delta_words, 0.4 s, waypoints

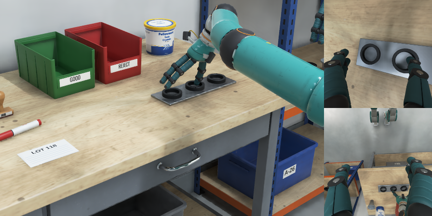R 443 404 1319, 0 100 0, -77 0 -64, 126, tips 0 -75 146, 12 74 147, -12 74 147. L 67 614 1486, -47 88 10, 65 27 71, 126, tips 0 76 145, 12 -74 147, -12 -74 147. Camera 659, 0 43 90, 100 -1 0

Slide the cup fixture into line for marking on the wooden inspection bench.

R right 0 L left 2 up 32 near 7t500500500
